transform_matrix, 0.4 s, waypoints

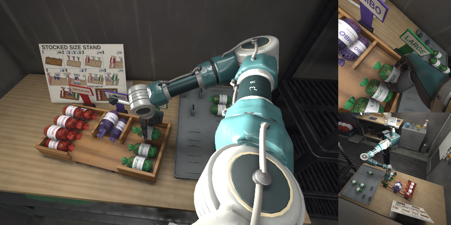R 395 -347 920, -11 26 -96, 35 -89 -28, 33, tips 16 15 125, 15 79 125, 6 45 62, -10 43 56, -22 42 51. Base. Head -55 48. Camera 97 -70 1475, 38 -55 -75, -82 -57 0
matrix: 0.929 0.354 -0.112 0.395 0.371 -0.892 0.259 -0.347 -0.008 -0.282 -0.959 0.920; gripper: 0.033; thumb: 0.016 0.015 0.125; index: 0.015 0.079 0.125; middle: 0.006 0.045 0.062; ring: -0.010 0.043 0.056; little: -0.022 0.042 0.051
base: 0.000 0.000 0.000
head: -0.960 0.838

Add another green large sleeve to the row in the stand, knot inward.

matrix: 0.929 0.354 -0.110 0.394 0.371 -0.892 0.260 -0.347 -0.006 -0.282 -0.959 0.884; gripper: 0.018; thumb: 0.017 0.033 0.122; index: 0.017 0.061 0.122; middle: 0.006 0.044 0.063; ring: -0.010 0.044 0.056; little: -0.021 0.041 0.052
head: -0.958 0.837
